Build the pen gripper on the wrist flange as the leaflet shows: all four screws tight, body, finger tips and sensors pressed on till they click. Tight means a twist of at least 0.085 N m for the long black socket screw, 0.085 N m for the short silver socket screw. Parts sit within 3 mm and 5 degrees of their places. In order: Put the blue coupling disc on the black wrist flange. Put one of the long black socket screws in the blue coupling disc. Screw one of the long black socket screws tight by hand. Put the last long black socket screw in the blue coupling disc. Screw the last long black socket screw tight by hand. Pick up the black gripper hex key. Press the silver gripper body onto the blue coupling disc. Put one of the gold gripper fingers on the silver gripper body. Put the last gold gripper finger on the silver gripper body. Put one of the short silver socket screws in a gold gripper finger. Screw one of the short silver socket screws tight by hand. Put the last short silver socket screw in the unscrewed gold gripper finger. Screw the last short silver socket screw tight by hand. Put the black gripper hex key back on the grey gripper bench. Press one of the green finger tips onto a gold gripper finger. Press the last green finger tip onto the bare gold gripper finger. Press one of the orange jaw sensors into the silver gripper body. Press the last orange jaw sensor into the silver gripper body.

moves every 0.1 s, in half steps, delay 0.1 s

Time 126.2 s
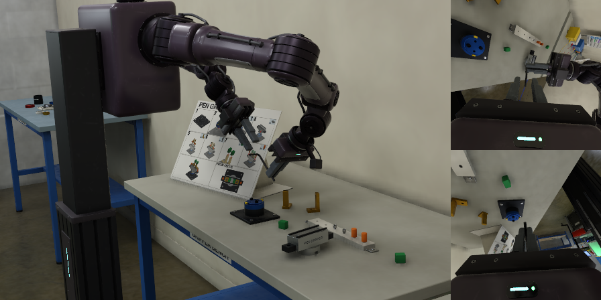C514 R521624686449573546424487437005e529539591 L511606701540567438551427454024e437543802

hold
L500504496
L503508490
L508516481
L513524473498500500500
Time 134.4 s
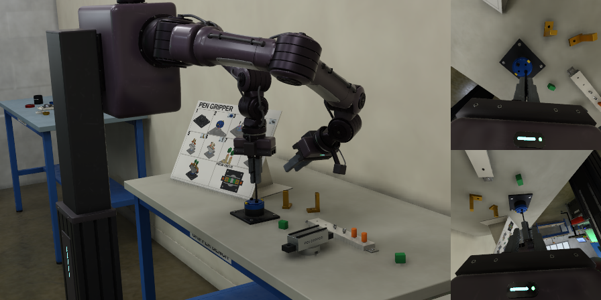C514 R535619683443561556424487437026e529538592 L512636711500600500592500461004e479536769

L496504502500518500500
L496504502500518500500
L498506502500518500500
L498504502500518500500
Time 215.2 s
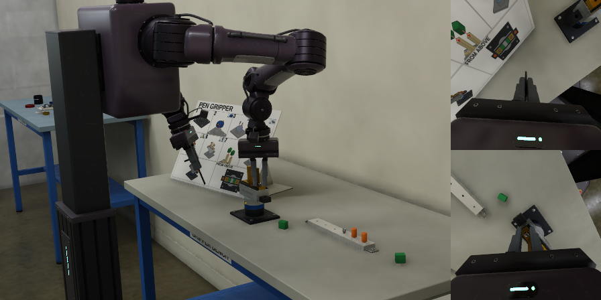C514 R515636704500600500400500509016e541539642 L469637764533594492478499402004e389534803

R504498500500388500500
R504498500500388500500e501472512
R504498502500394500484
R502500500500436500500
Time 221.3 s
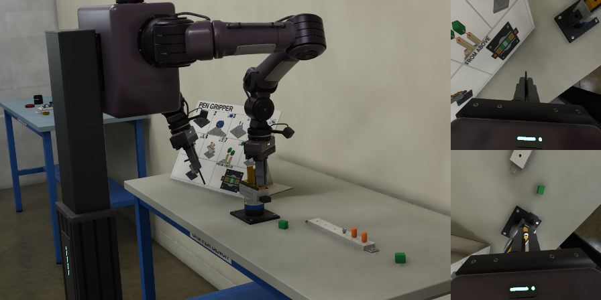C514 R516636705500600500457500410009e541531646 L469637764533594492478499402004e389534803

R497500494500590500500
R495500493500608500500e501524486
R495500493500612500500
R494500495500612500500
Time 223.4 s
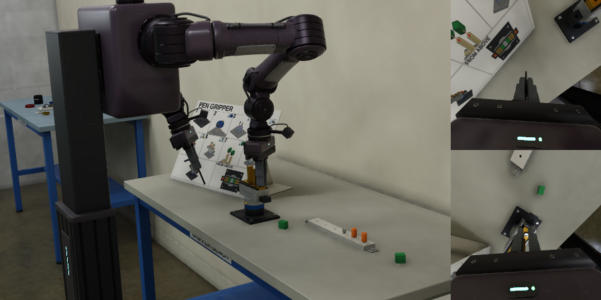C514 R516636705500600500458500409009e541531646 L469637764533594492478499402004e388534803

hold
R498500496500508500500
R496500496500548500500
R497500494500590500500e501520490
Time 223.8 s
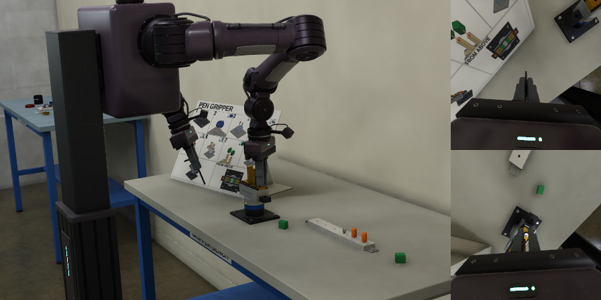C514 R516636705500600500451500413009e541531645 L469637764533594492478499402004e388534803

R495500493500608500500
R494500495500612500500
R494500495500614500500e499526490
R494500497500606500515
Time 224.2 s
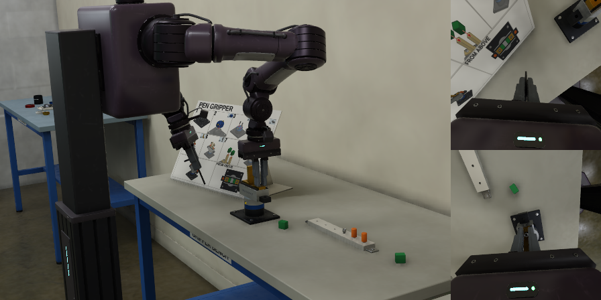C514 R515636704500600500403500476009e541537643 L469637764533594492478499402004e388534803

R496500498500564500507
hold
hold
R500500498500500500500
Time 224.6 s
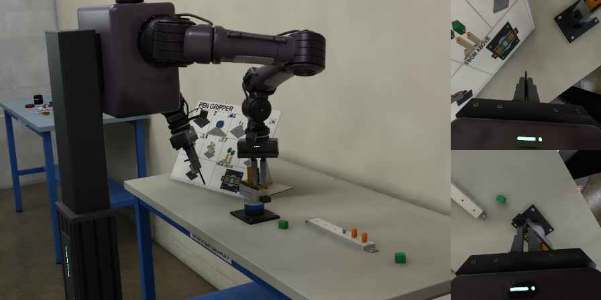C514 R515636704500600499401500516015e541540642 L469637764533594492478499402004e389534803

R498498498
R498498498502492500500
R500498498502452500500
R502498496500410500500e501476512
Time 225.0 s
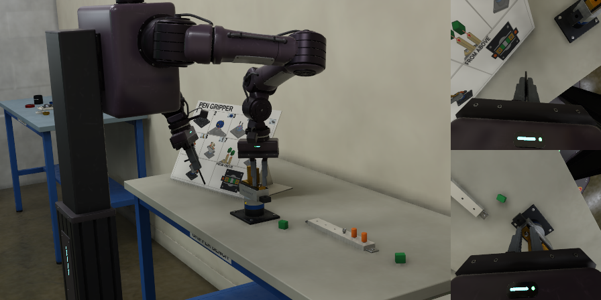C514 R515636705500600500401500513016e541540642 L469637764533594492478499402004e389534803

R504500498500392500500
R506500501500388500500
R504498500500388500500e501470514
R502498502500396500484
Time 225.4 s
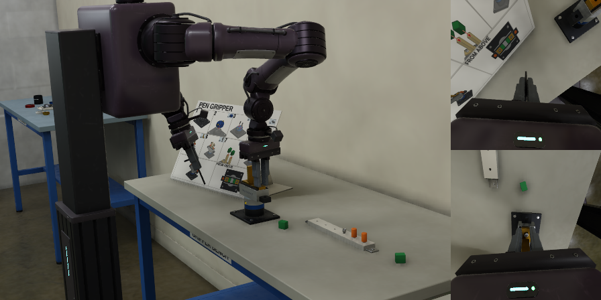C514 R516636705500600500426500433016e541535644 L469637764533594492478499402004e389534803

R500498500500434500500
hold
hold
hold
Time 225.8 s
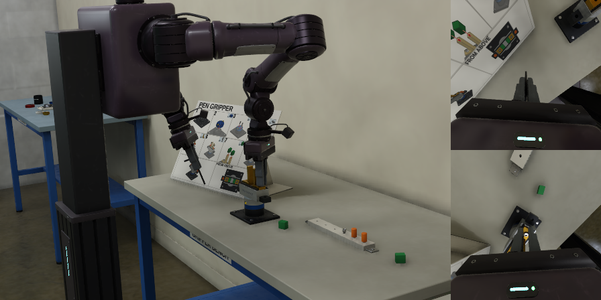C514 R516636705500600500458500409009e541531646 L469637764533594492478499402004e388534803

hold
R498500496500508500500
R498500496500548500500
R497500494500590500500
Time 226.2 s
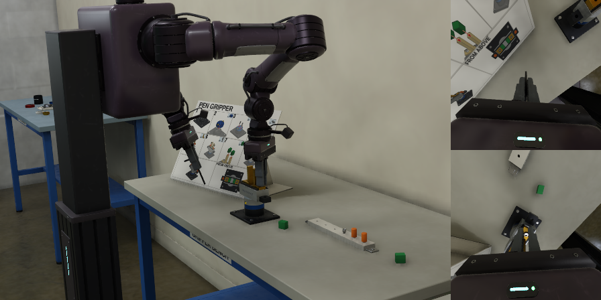C514 R516636705500600500451500413009e541531646 L469637764533594492478499402004e388534803

R495500493500608500500e501524486
R495500493500612500500
R494500495500612500500
R494500495500604500514e499520492
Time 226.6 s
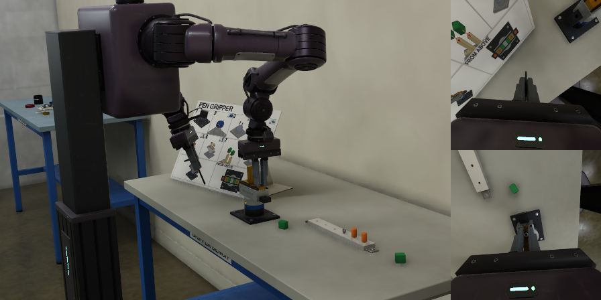C514 R515636705500600500406500466009e541537643 L469637764533594492478499402004e388534803

R496500498500564500507
R498500498500522500500
hold
hold
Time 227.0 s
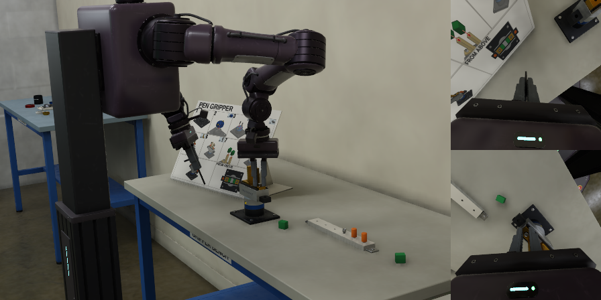C514 R515636704500600500401500516020e541540642 L469637764533594492478499402004e389534803

hold
hold
hold
R498498496500492500500
R502498496500452500500
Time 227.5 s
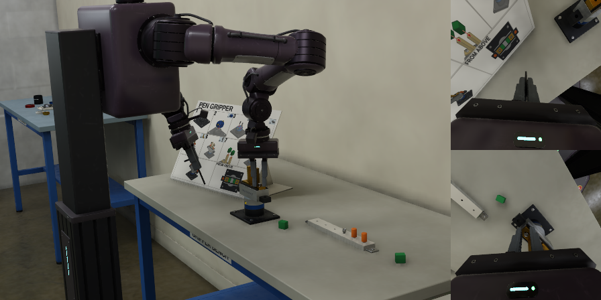C514 R515636704500600500401500516016e541540642 L469637764533594492478499402004e389534803

R504498498500410500500
R504498500500392500500
R504498500500388500500e500470516
R504500500502388500500
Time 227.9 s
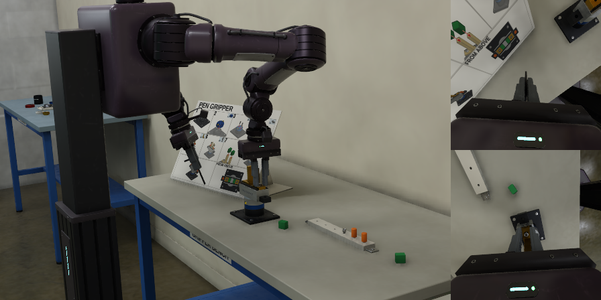C514 R515636705500600500409500460016e541537643 L469637764533594492478499402004e389534803

R504498502502396500484
R500498500500436500500
R500498498500478500500
hold
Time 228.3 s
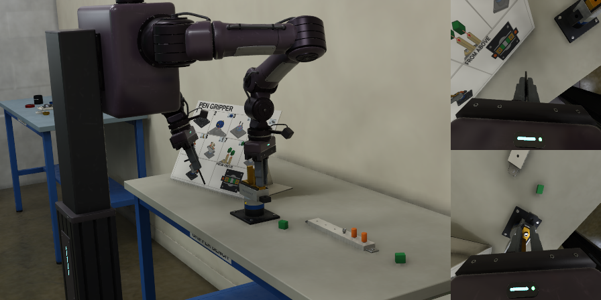C514 R516636705500600500456500410010e541532645 L469637764533594492478499402004e389534803

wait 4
R500500496
hold
hold
R499500494500548498500e500508498
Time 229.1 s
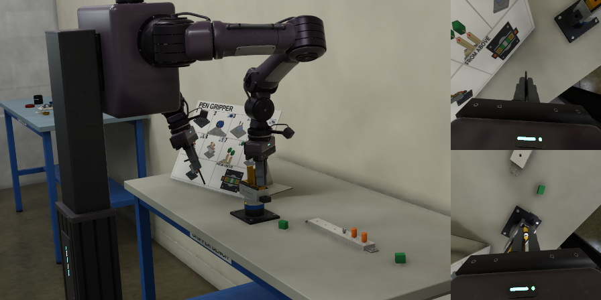C514 R516636705500600500458500409009e541532645 L469637764533594492478499402004e389534803

R497500492500596498500
R495500491500610500500
R495500493500612502500e499526490
R495500493500612500500
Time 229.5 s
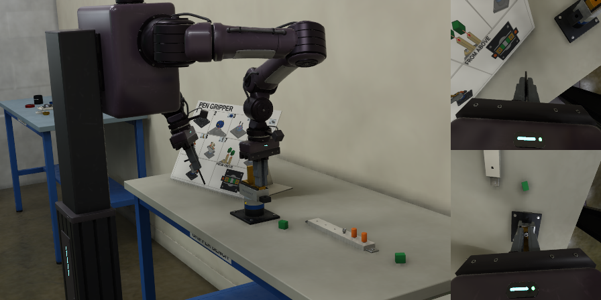C514 R516636705500600500415501447009e541536643 L469637764533594492478499402004e389534803

R494500495498604500515
R496500496500564500507
R498500496500522500500
hold
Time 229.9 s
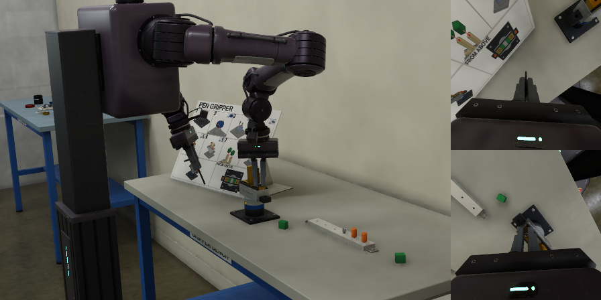C514 R515636704500600500401500514009e541540641 L469637764533594492478499402004e389534803

hold
hold
R498498498500492500500
R500498498500452500500e501484508
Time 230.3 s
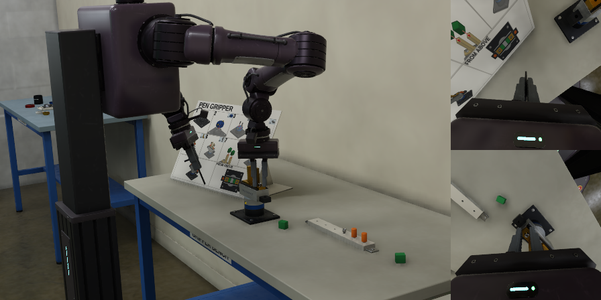C514 R515636704500600500401500516016e541541641 L469637764533594492478499402004e389534803

R504498498500410500500
R504498500500390500500
R504500500502388500500e501474510
R504500500502388500500
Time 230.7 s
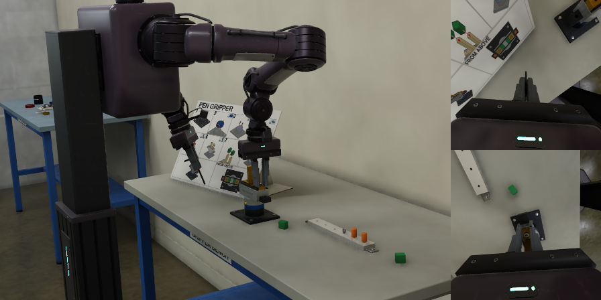C514 R516636704500600500409500460016e541537643 L469637764533594492478499402004e389534803

R504498500500396500484
R500498500500436500500
R500498500500478500500e499490508
hold
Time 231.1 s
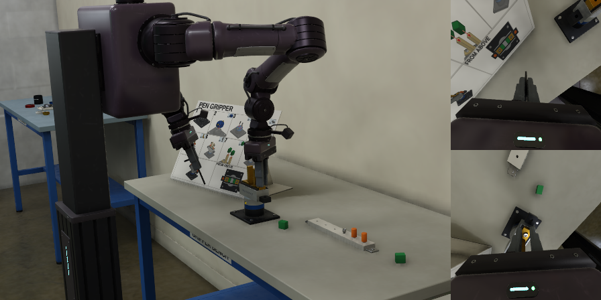C514 R516636705500600500456500410016e541532645 L469637764533594492478499402004e389534803

hold
R498500496
R498500496500508500500
R497500494500548500500
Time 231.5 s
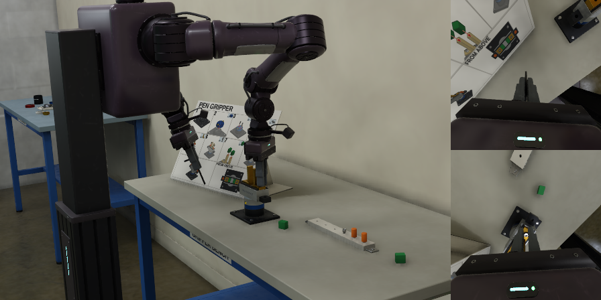C514 R516636705500600500458500409009e541531645 L469637764533594492478499402004e389534803

R495500491500590500500
R495500493500608500500e499526492
R493500493500612500500
R492500495500612500500
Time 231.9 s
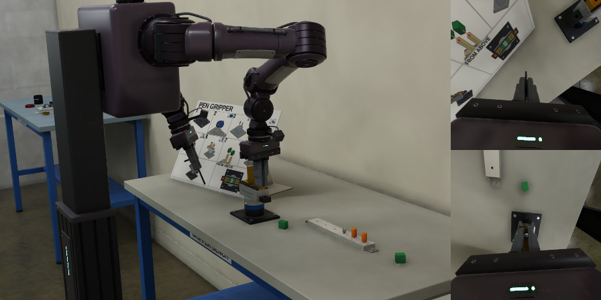C514 R516636705500600500415500447009e541535643 L469637764533594492478499402004e389534803

R494500495500604500514e499522494
R496500498500564500507
R498500496500522500500
hold
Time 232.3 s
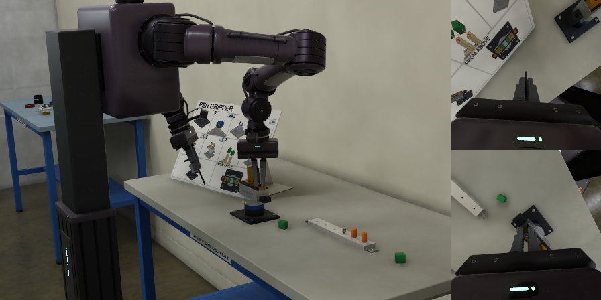C514 R515636704501600500401501514012e541540642 L469637764533594492478499402004e388534803

hold
hold
R498498500500492500500
R502498500500452500500
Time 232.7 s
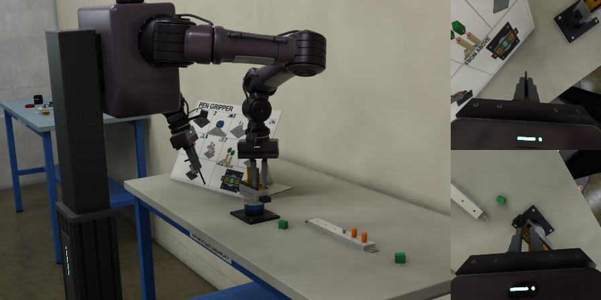C514 R515636704500600500401501516016e541540641 L469637764533594492478499402004e389534803

R504498498500410500500
R504498498500392500500e501474512
R504498500500388500500
R504500500500388500500
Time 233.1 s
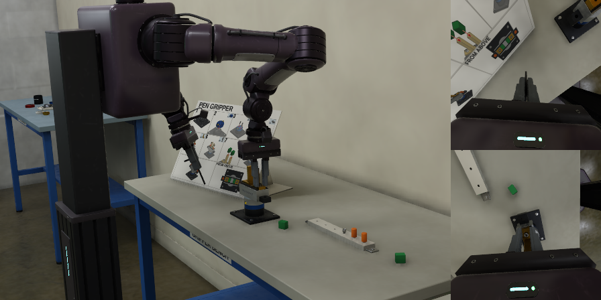C514 R516636704500600500408500460016e541536643 L469637764533594492478499402004e389534803

R504500500500396500484e501472512
R502498500500436500500
R500498498500478500500
hold
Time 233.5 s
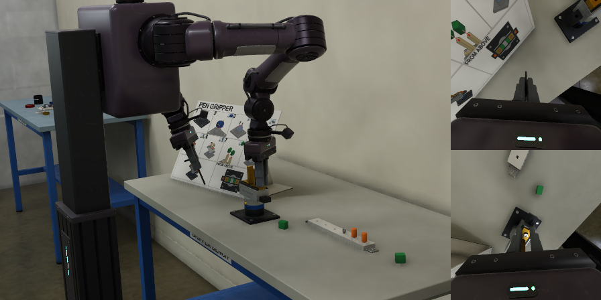C514 R516636705500600500456500410016e541531646 L469637764533594492478499402004e389534803

hold
hold
R498500496500508500500
R497500494500546500500
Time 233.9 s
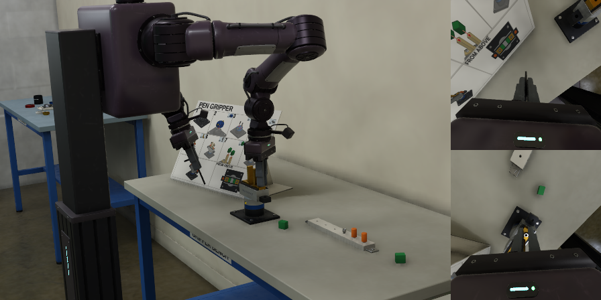C514 R517636705500600500457500410009e541531646 L469637764533594492478499402004e389534803

R495500491500590500500
R495500493500610500500e501526486
R493500493500612500500
R492500495500612500500
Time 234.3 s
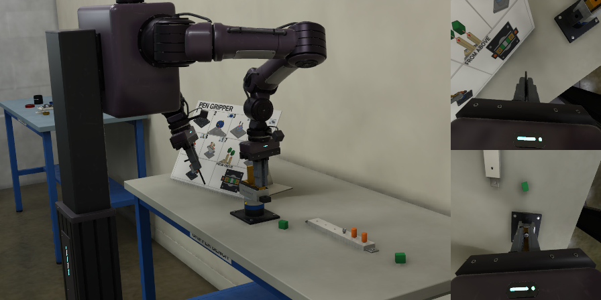C514 R516636705501600500421500438009e541536643 L469637764533594492478499402004e388534803

R494500497500604502514e499518494
R496500498500564502507
R498500498500522500500
hold
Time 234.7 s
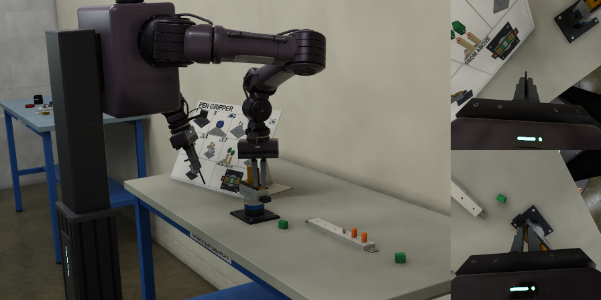C514 R515636704500600500401500514009e541540642 L469637764533594492478499402004e389534803

R500498498500490500500
R500498498500452500500
R502498498502410500500
R504498498502390500500
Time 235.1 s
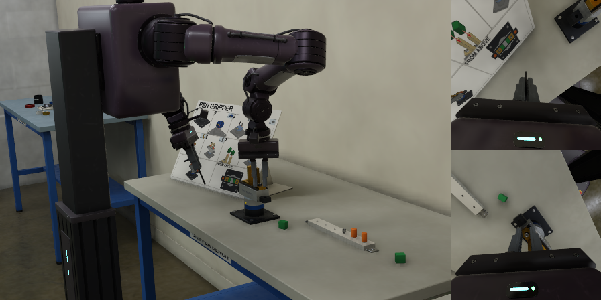C514 R515636704500600499400500508016e541539642 L469637764533594492478499402004e389534803

R506498501500388500500e500472516
R504500500500388500500
R504498502500396500484
R500498500500436500500
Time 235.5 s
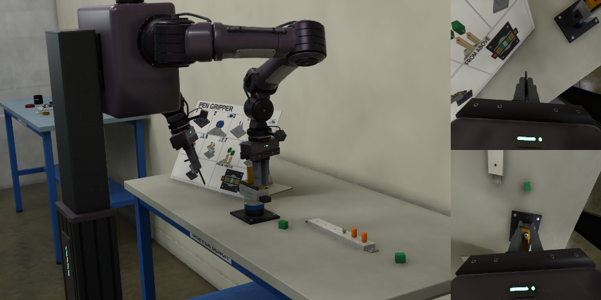C514 R516636705500600500434500425016e541534644 L469637764533594492478499402004e389534803

R500498498500478500500
hold
hold
hold
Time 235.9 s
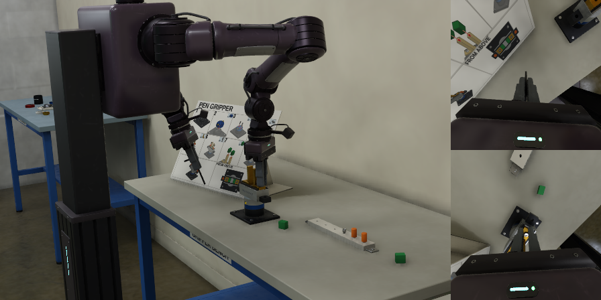C514 R516636705500600500458500409009e541532645 L469637764533594492478499402004e388534803

R498500496500508500500
R497500494500548500500e500506498
R497500492500590500500
R495500491500608500500
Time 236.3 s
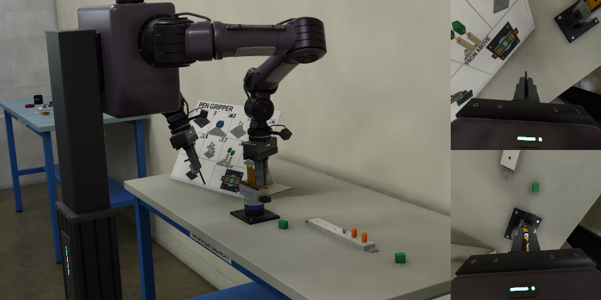C514 R516636705500600500436500423009e541532645 L469637764533594492478499402004e389534803

R495500493500612500500
R494500495500612500500e499522494
R494500495500604500500
R496500496500564500500
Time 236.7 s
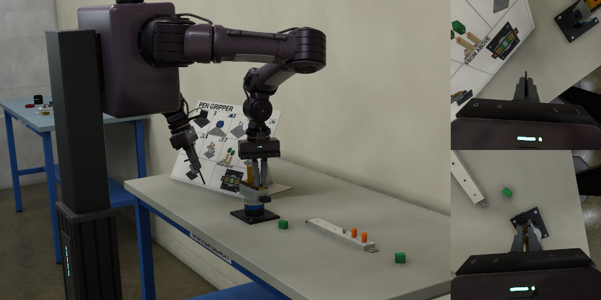C514 R515636704500600500400500497009e541538642 L469637764533594492478499402004e389534803

R498500496500522500500
hold
hold
R500500496498500500515
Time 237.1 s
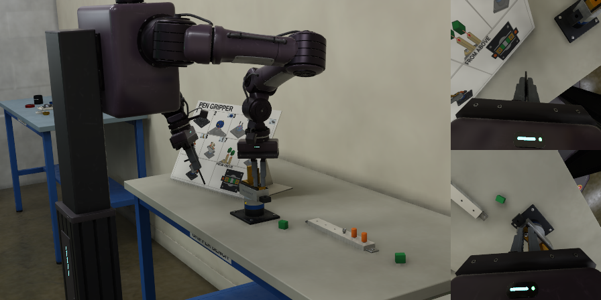C514 R515636704500600500401500516009e541540641 L469637764533594492478499402004e389534803

R500500496498500500507
R500500496500498500500
hold
R498498498500490500500
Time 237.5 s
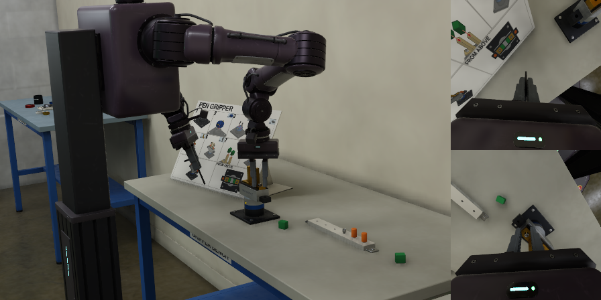C514 R515637704500600500401500516023e541540641 L469637764533594492478499402004e389534803

R500498498500452500500
R504498500500410500500
R504498500500392500500e503472510
R504498500502388500500
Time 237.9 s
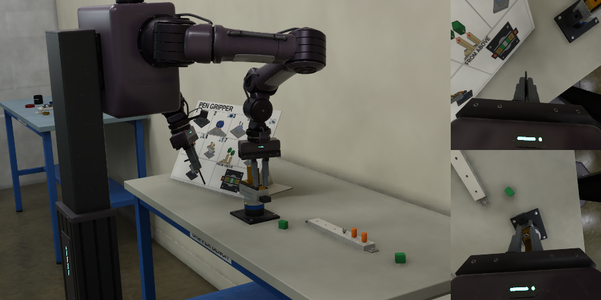C514 R515636704500600500405500470016e541538642 L469637764533594492478499402004e389534803

R504500500500388500500
R502500500500396500484e498472520
R500498500500434500500
hold
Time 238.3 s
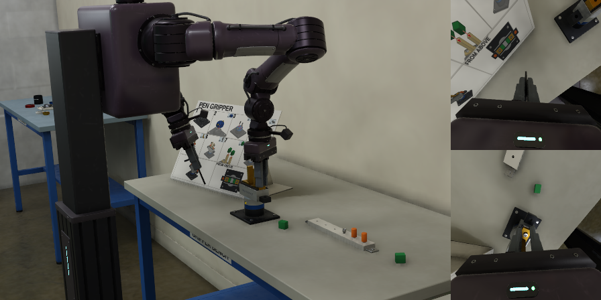C514 R516636705500600500454500411016e541532645 L469637764533594492478499402004e389534803

hold
hold
hold
R498500496500508500500
R497500494500548500500
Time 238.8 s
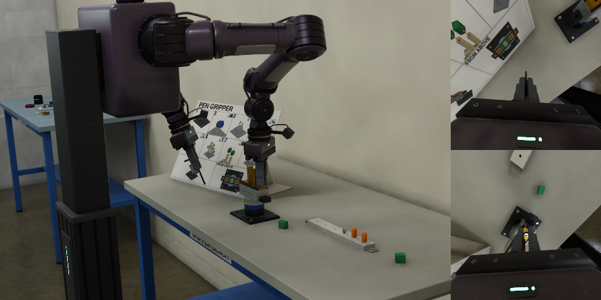C514 R516636705500600500458500409009e541531646 L469637764533594492478499402004e389534803

R497500492500590500500
R495500491500608500500e502526484
R495500493500612500500e499524492
R494500495500612500500
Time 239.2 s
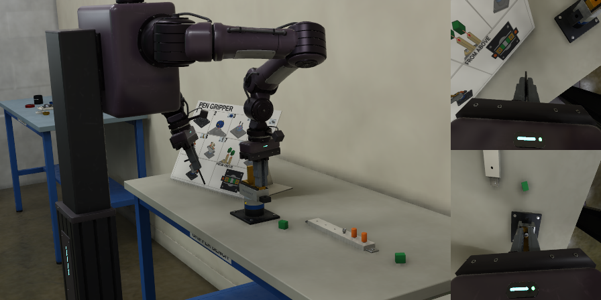C514 R516636705500600500415500447009e541536643 L469637764533594492478499402004e388534803

R494500495500604500514
R496500496500564500507
R498500496500522500500
hold
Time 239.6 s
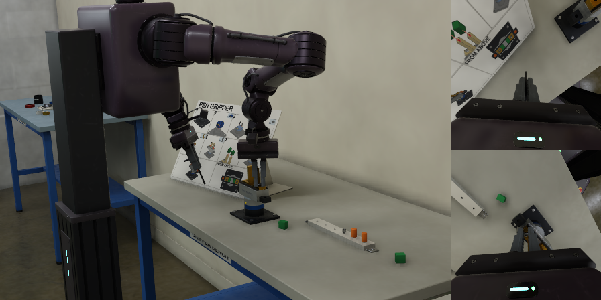C514 R515636704500600500401500514009e541541641 L469637764533594492478499402004e389534803

hold
hold
R500498500500492500500
R502498500500452500500e501486508
